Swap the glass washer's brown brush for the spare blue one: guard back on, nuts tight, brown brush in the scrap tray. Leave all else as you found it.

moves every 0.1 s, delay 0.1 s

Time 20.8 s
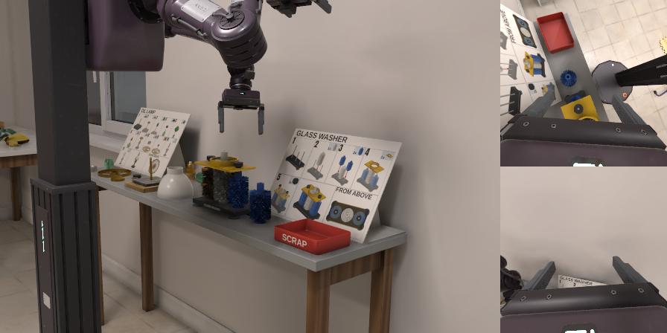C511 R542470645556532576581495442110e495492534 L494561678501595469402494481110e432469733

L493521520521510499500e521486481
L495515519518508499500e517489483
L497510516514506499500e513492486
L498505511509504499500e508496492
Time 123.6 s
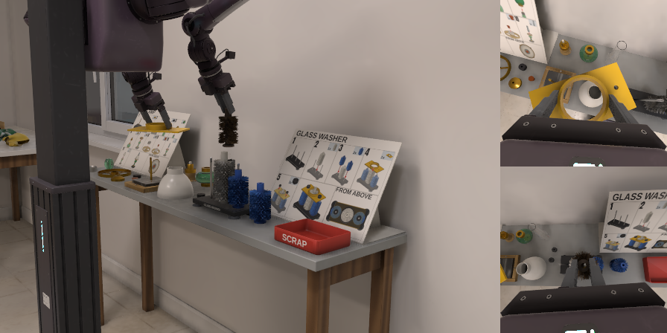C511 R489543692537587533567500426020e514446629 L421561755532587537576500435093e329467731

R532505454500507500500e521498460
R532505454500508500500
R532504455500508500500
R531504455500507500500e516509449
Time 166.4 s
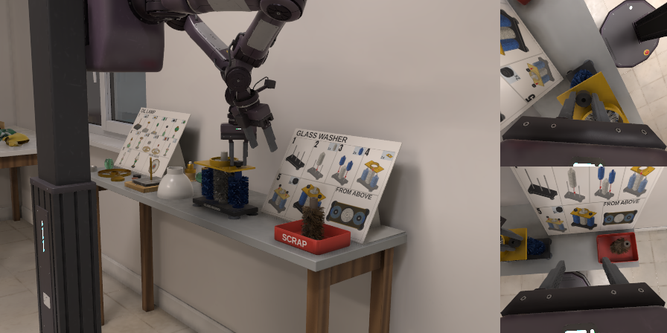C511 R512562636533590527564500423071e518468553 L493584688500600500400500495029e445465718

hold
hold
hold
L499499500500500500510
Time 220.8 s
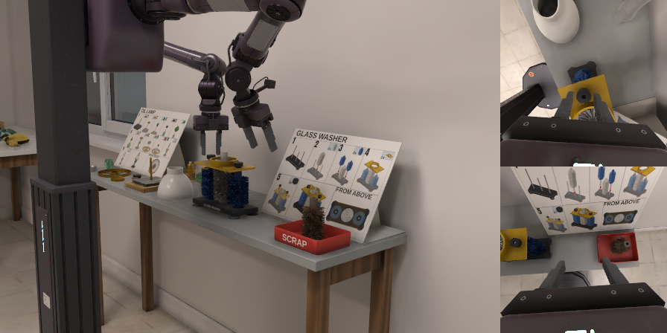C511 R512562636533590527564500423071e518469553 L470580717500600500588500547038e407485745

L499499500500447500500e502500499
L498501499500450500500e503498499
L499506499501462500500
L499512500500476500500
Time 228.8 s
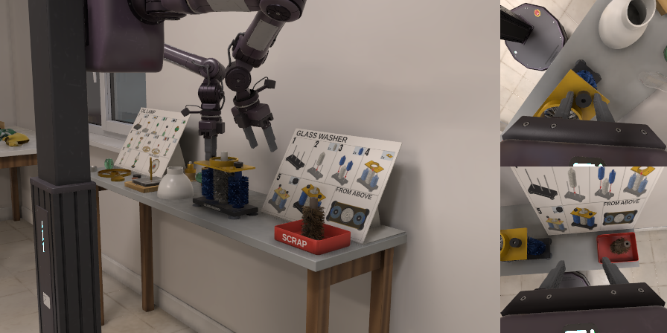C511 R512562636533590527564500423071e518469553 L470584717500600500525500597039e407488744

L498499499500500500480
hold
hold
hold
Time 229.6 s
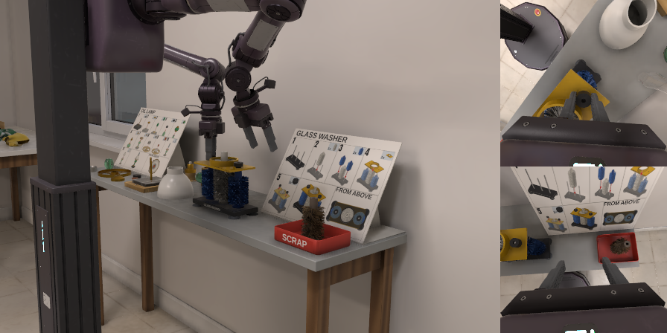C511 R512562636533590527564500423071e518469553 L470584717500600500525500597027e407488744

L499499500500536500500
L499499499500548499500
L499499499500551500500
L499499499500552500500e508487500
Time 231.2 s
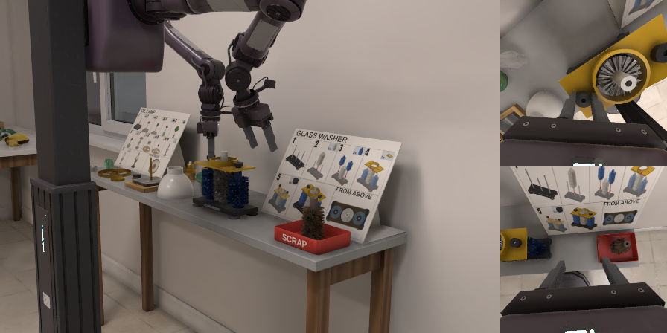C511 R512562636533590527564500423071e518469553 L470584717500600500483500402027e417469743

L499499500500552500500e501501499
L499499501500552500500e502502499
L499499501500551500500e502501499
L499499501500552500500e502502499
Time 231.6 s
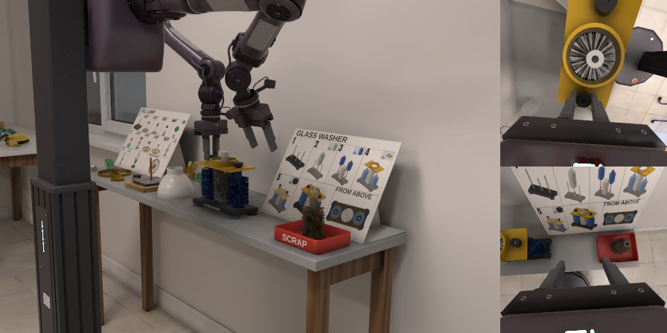C511 R512562636533590527564500423071e518469553 L470584717500600500417500444027e417469743

L499499501500551500500
L499499501500538500500
L499499501500517500500
hold
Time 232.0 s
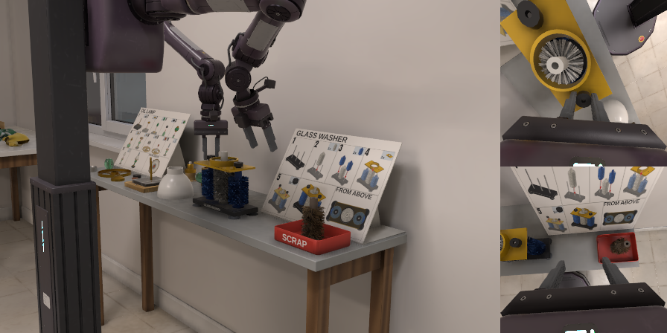C511 R512562636533590527564500423071e518469553 L470584717500600500400500495027e418467743

hold
L500499501500500500511
hold
hold
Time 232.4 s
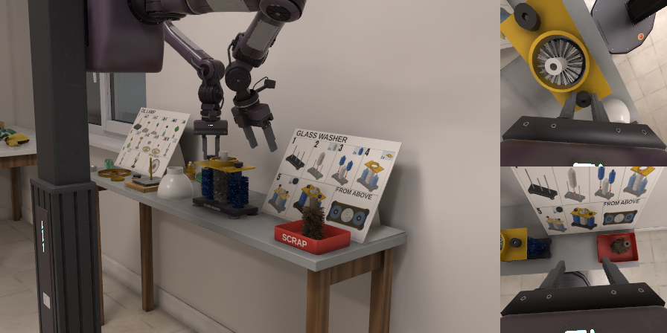C511 R512562636533590527564500423071e518469553 L470584717500600500400500496027e418467743

hold
hold
L498500500
L498498500500498500500
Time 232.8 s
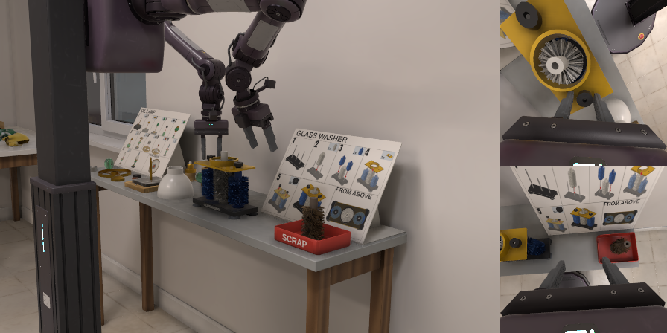C511 R512562636533590527564500423071e518469553 L470584717500600500400500495038e418467743

L498491500500491500500
L498486500500481500500
L498490499500466500500
L498497499500453500500
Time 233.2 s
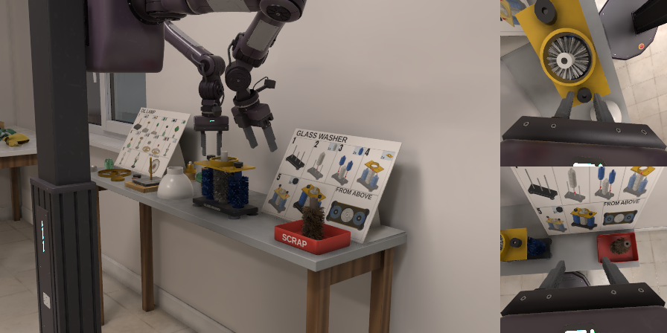C511 R512562636533590527564500423071e518469553 L470580717500600500406500465038e415467744

L499500500500448500500
L499500501500447500500
L499500500500446500500
L498500499500447500500
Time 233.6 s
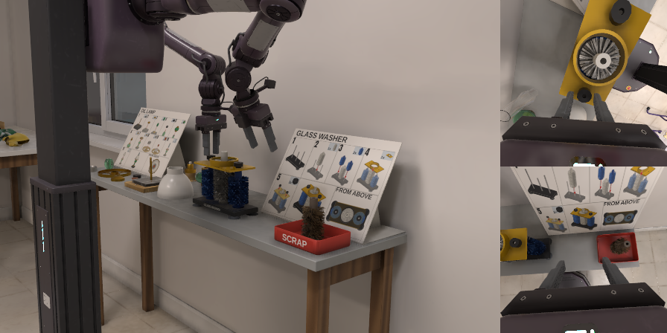C511 R512562636533590527564500423071e518469553 L470580717500600500462500408038e412474745

L498499500500447500500
L499499500500447500500
L499500500500447500500
L499500500501447500500
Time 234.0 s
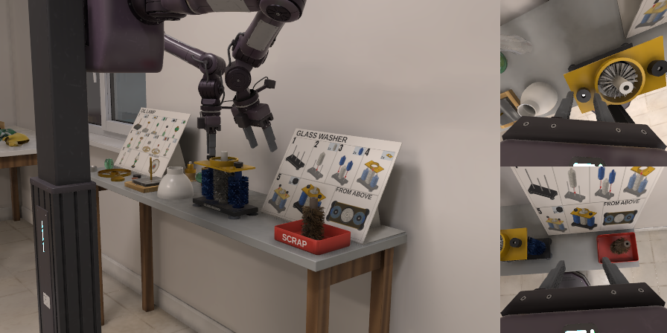C511 R512562636533590527564500423071e518469553 L470580717500600500542500409038e409480745

L498500499500447500500
L498499499500447500500e497508499
L499499500500447500500
L499499500500447500500
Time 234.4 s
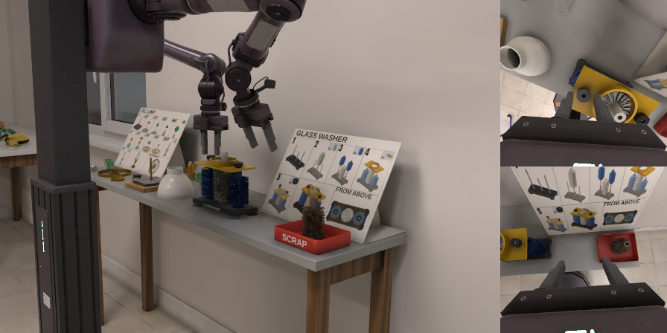C511 R512562636533590527564500423071e518469553 L470580717500600500595500469038e407484745

L498500499500447500500e500504499
L499500500500447500500e503499499
L499500500500447500500e502501499
L499499500500447500500e502501499
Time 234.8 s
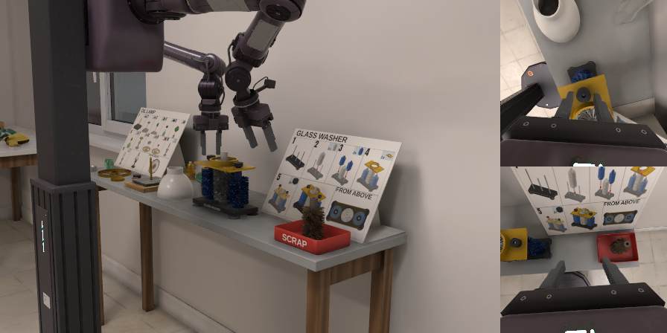C511 R512562636533590527564500423071e518469553 L470580717500600500587500549038e406486745

L498499500500447500500e501502499
L498501500500450500500e504498499
L498508499500463500500
L499512500500478500500
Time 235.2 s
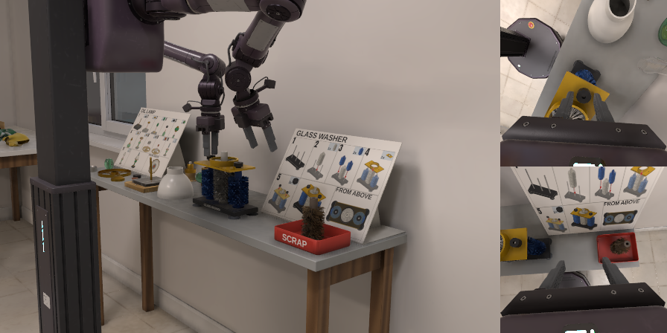C511 R512562636533590527564500423071e518469553 L470582717500600500534500594038e407486745

L499509500500490500500
hold
hold
L498499499500500500480
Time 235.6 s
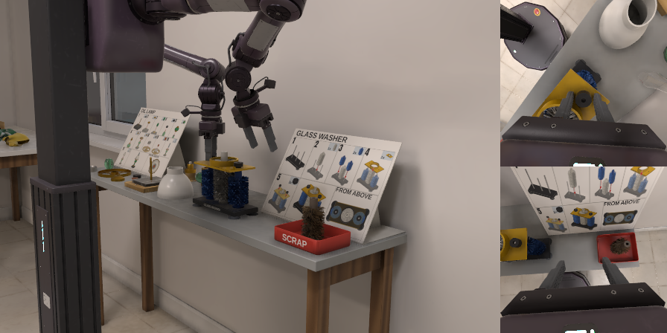C511 R512562636533590527564500423071e518469553 L470584717500600500526500597038e407488744

hold
L499500500
hold
hold
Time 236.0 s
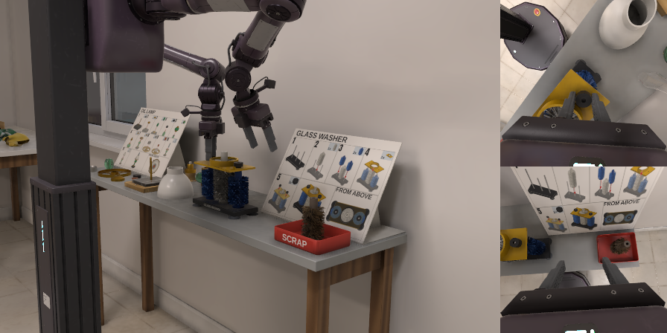C511 R512562636533590527564500423071e518469553 L470584717500600500525500597029e407488744

hold
L499499500500505500500
L499499500500525500500
L499499500500544500500e506489501
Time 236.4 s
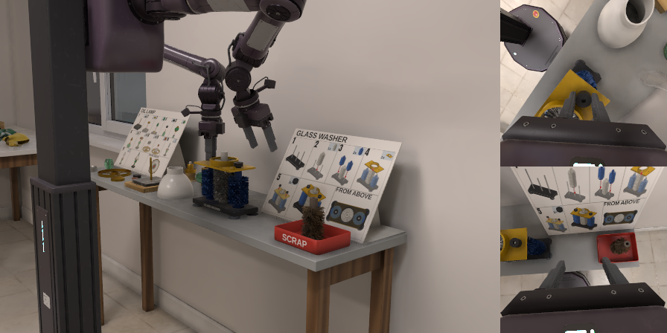C511 R512562636533590527564500423071e518469553 L470584717500600500542500591029e407487744

L499499500500550500500
L499499499500551500500
L499499499499552500500e508487500
L499499499499552500500
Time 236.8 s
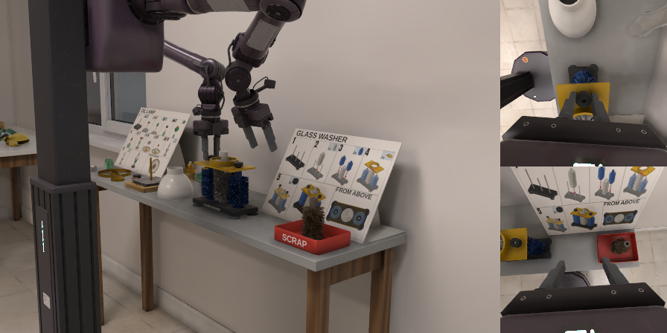C511 R512562636533590527564500423071e518469553 L470584717500600500594500534029e410481745

L499499499500551500500
L499499499500551500500
L499499499500552500500
L499499500500552500500e511485497
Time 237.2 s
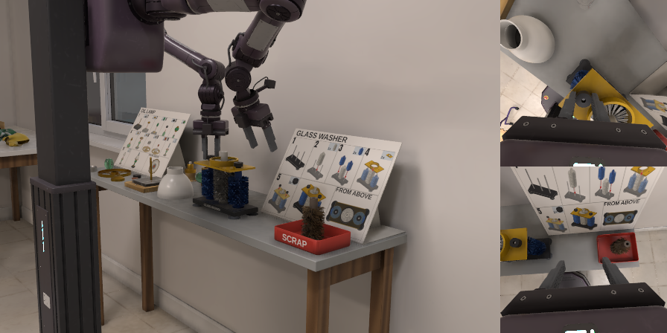C511 R512562636533590527564500423071e518469553 L470584717500600500590500457029e412476745

L499499500500552500500
L499499500500551500500
L499499500500551500500
L499499500500552500500e507493497
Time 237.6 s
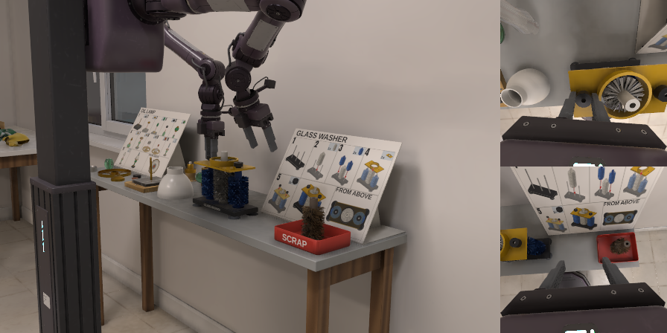C511 R512562636533590527564500423071e518469553 L470584717500600500532500405029e416470743

L499499500500552500500
L499499500500551500500e501499499
L499499500500551500500e499502500
L499499500500552500500e502502499
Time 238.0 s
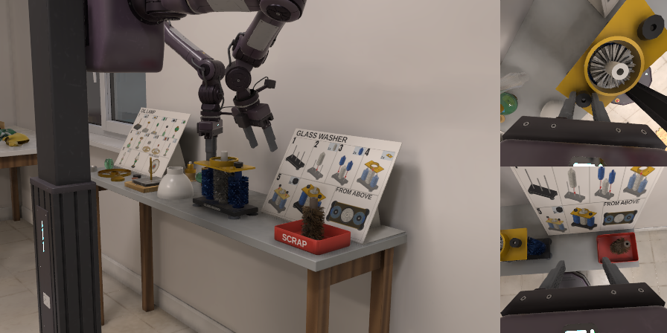C511 R512562636533590527564500423071e518468553 L470584717500600500454500411029e417469743

L499499501500552500500e502503499
L499499501500552500500e502501499
L499499501500551500500e501499499
L499499501500546500500
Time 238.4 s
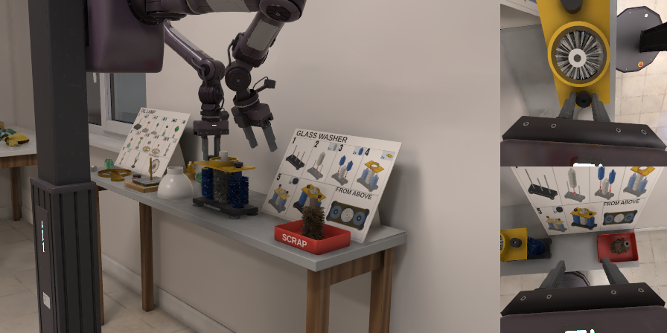C511 R512562636533590527564500423071e518468553 L470584717500600500404500471029e417469743

L499499501500527500500
L500499501500509500500
hold
hold
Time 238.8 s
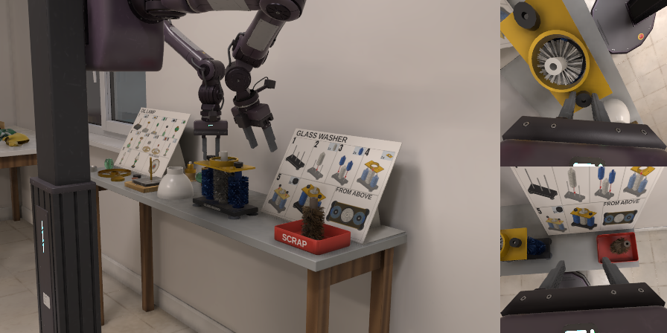C511 R512562636533590527564500423071e518468553 L470584717500600500400500495029e418468743

L499500500500500500500
hold
hold
hold
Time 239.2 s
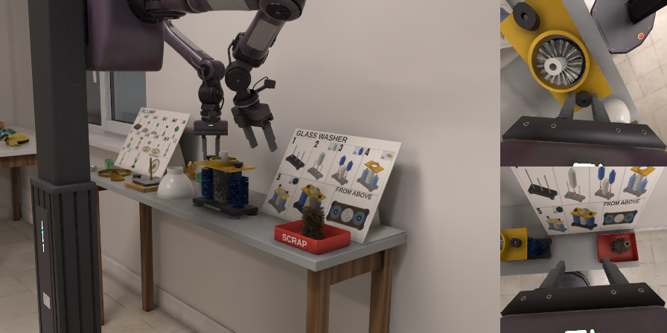C511 R512562636533590527564500423071e518468553 L470584717500600500400500496029e418468743

L499499500500500500500
hold
hold
hold
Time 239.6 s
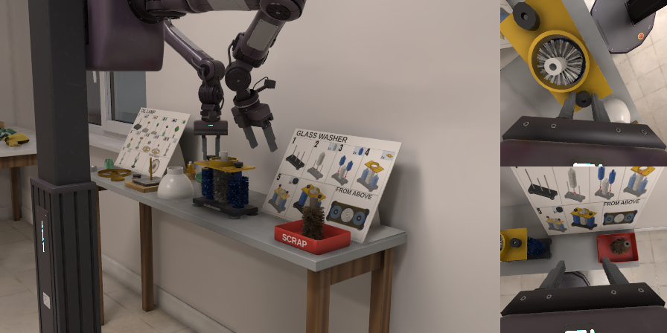C511 R512562636533590527564500423071e518468553 L470584717500600500400500496029e418468743

L499499500500500500510
hold
hold
hold
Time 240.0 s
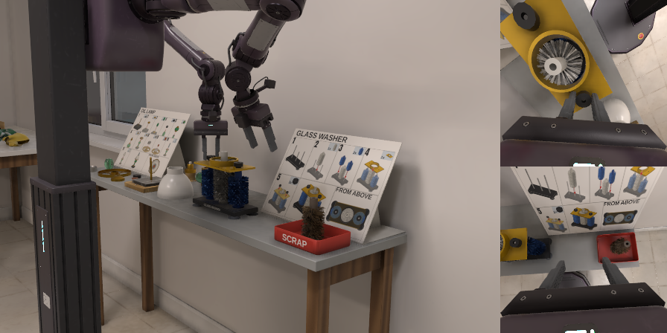C511 R512562636533590527564500423071e518468553 L470584717500600500400500496029e418468743

hold
hold
hold
L498494500500494500500
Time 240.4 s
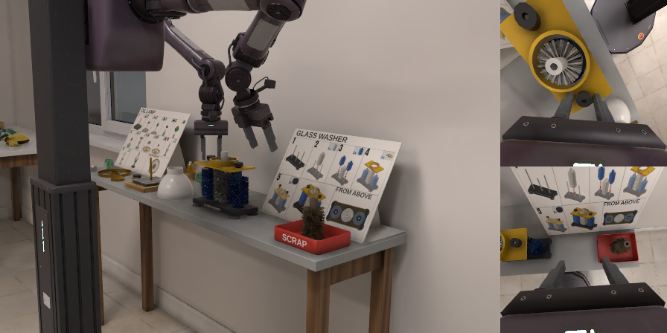C511 R512562636533590527564500423071e518468553 L470584717500600500400500496039e418468743

L499486501500485500500
L499488501500471500500
L499495500500457500500
L498499500500450500500
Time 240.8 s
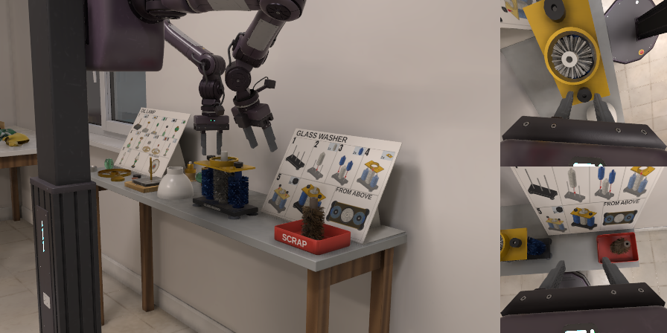C511 R512562636533590527564500423071e518468553 L470580717500600500411500454039e415469744

L498499500500447500500
L498500500500446500500
L499500499500447500500
L499499500501447500500
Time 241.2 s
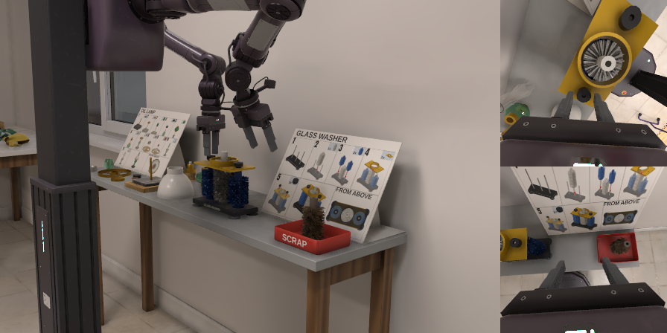C511 R512562636533590527564500423071e518468553 L470580717500600499473499404039e411475745

L499499500501447500500e496510500
L499500499500447500500
L499500500500447500500
L498500500500447500500
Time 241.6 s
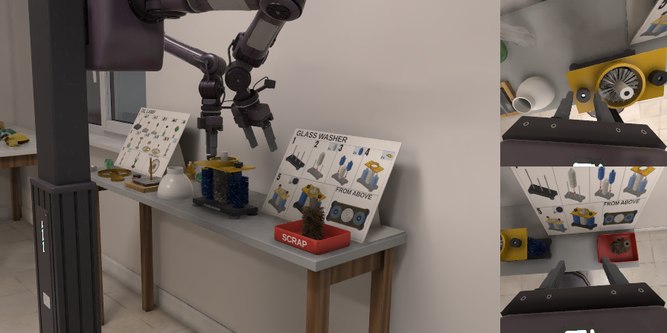C511 R512562636533590527564500423071e518468553 L470580717500600500552500415039e409480745

L498499500500447500500
L498499500500447500500e497509499
L499500500501447500500
L499500499500447500500e499508498
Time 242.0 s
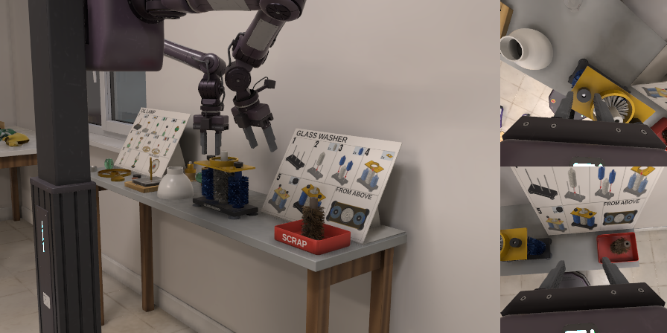C511 R512562636533590527564500423071e518468553 L470580717500600500598500481039e407485745

L499499499500447500500e500500500
L499499500500447500500
L499499500500447500500e501499500
L498500500500447500500
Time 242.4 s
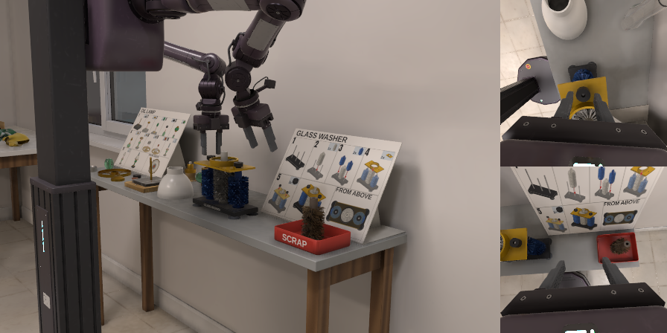C511 R512562636533590527564500423071e518468553 L470580717500600500581500559039e406486745

L499499500501447500500e503499499
L498506500500457500500e504498499
L499512500500473500500e503503498
L498512499500486500500
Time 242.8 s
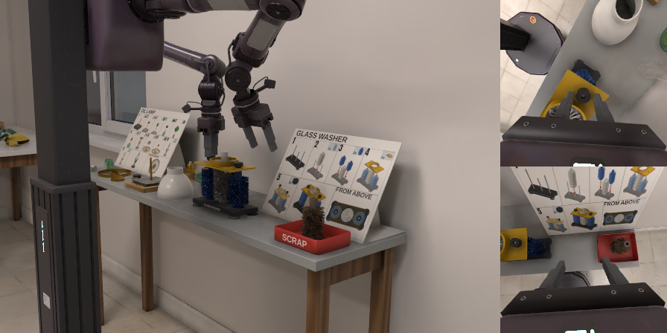C511 R512562636533590527564500423071e518468553 L470583717500600500530500595039e407486744

hold
L499500500
L498499500500500500479
hold
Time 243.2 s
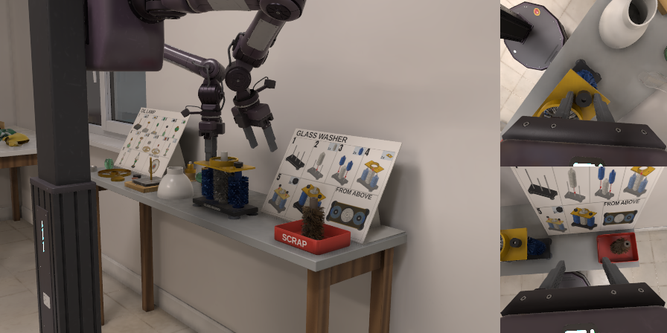C511 R512562636533590527564500423071e518468553 L470584717500600500526500597039e407487744

hold
L499500500
hold
hold
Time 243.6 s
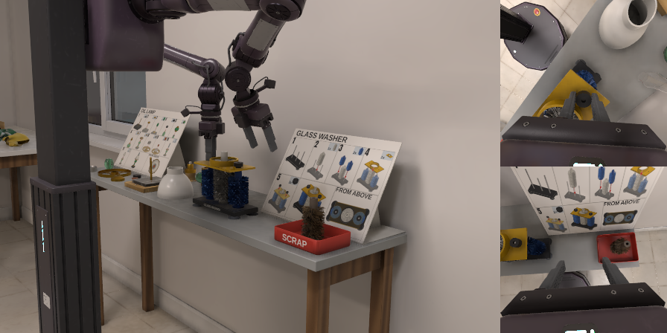C511 R512562636533590527564500423071e518468553 L470584717500600500526500597028e407487744

L499500500500501500500
L499500500500516500500
L499500499500537500500
L499500499500549500500
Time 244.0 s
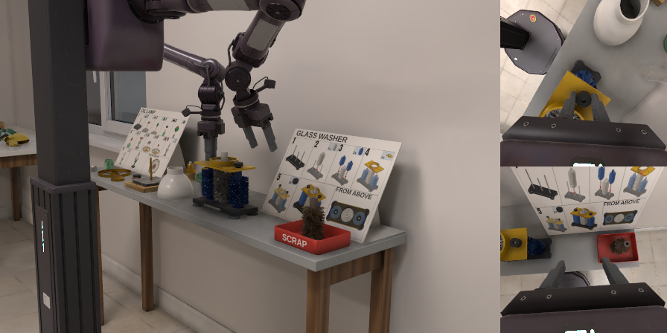C511 R512562636533590527564500423071e518468553 L470584717500600500551500586028e408486744

L499500499500551500500e508488500
L499500499500552500500
L499500499500552500500
L499500499500551500500
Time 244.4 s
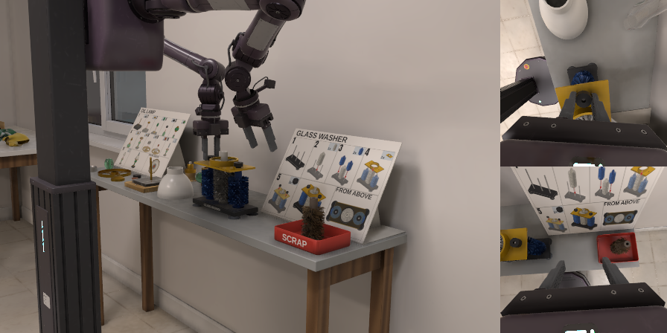C511 R512562636533590527564500423071e518468553 L470584717500600500597500523028e410481745

L499500499500551500500e509487499
L499500499500552500500
L499500499500552500500
L499500499500551500500
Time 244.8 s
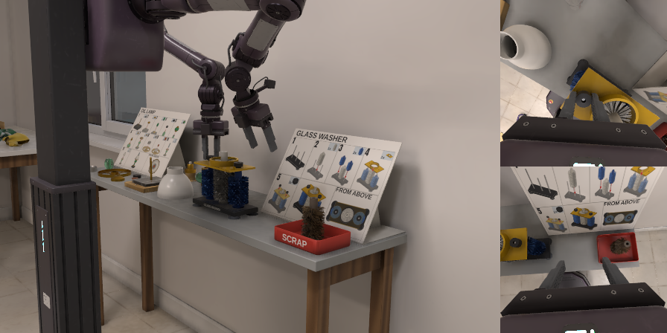C511 R512562636533590527564500423071e518468553 L470584717500600500584500446028e413475744

L499500499500552500500e512485496
L499500500500552500500
L499500500500551500500e507493497
L499500500500551500500e504498498
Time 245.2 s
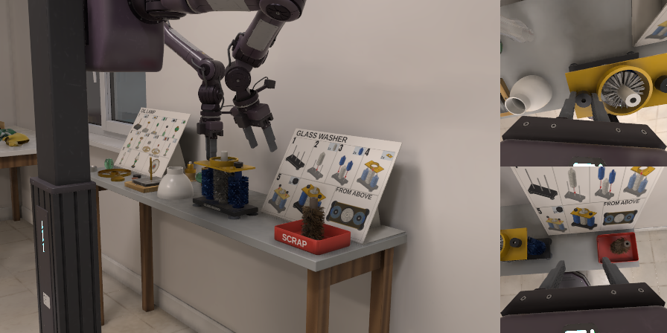C511 R512562636533590527564500423071e518468553 L470584717500600500520500402028e417470743

L499500500501552500500e501502499
L499500500501552500500
L499500500500551500500e504500498
L499500501500551500500e500504500
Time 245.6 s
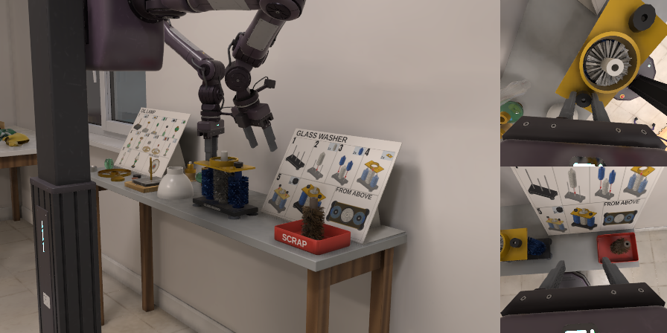C511 R512562636533590527564500423071e518468553 L470585717500600500444500417028e417469743

L499500501500552500500e501502499
L499500501500552500500e501502499
L499500501500551500500
L499500501500535500500
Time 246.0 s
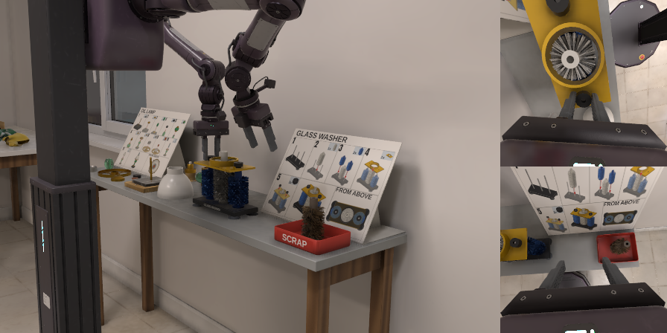C511 R512562636533590527564500423071e518468553 L470585717500600500402500483028e418469743

L500500501500514500500
hold
hold
L499500500500500500500
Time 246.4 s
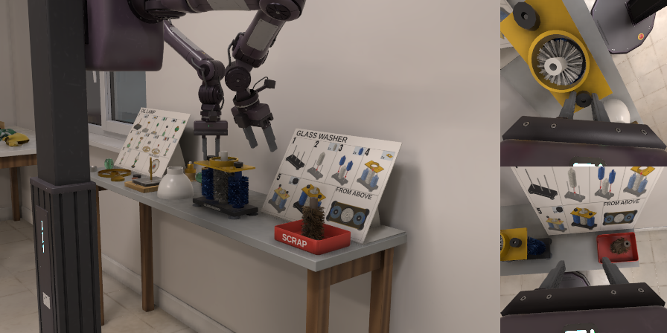C511 R512562636533590527564500423071e518468553 L470585717500600500400500495028e418468742

hold
hold
hold
L499500500500499500510
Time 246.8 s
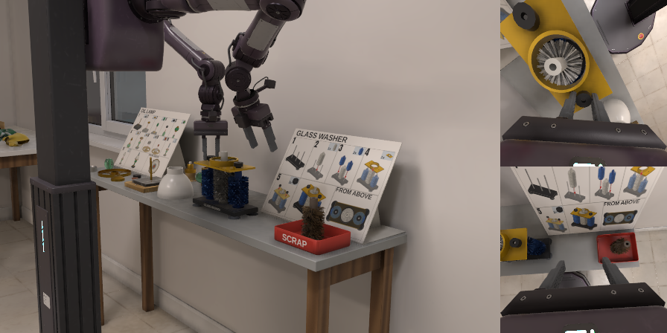C511 R512562636533590527564500423071e518468553 L470585717500600500400500496028e418468743

hold
hold
hold
hold
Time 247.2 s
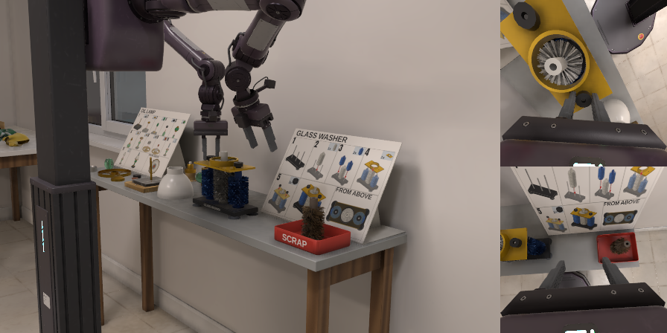C511 R512562636533590527564500423071e518468553 L470585717500600500400500495038e418468742

hold
L498497500500499500500
L499490501500492500500
L499485501500482500500
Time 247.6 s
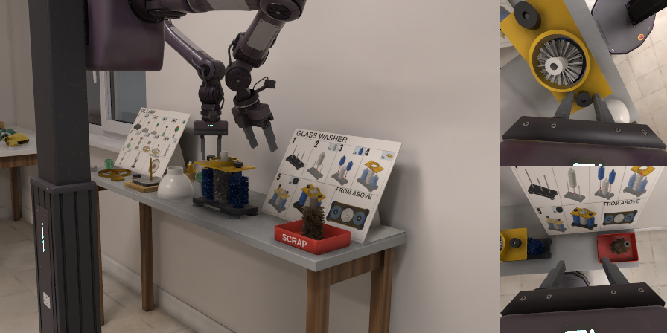C511 R512562636533590527564500423071e518468553 L470583717500600500401500490038e417467743

L499489500500467500500
L499496500500454500500
L498500500500448500500
L499500500500447500500
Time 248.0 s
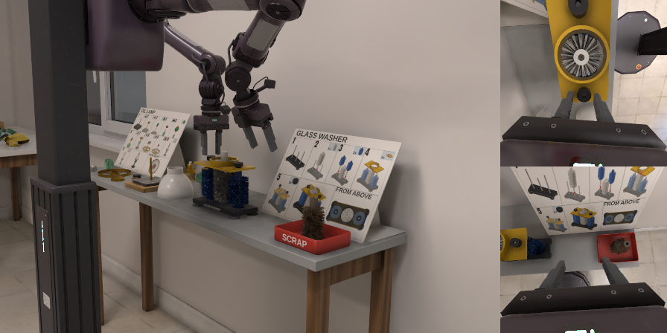C511 R512562636533590527564500423071e518468553 L470580717500600500427500432038e414471745

L499499500501447500500
L498499500501447500500
L498500500500447500500
L499500500500447500500e496510500
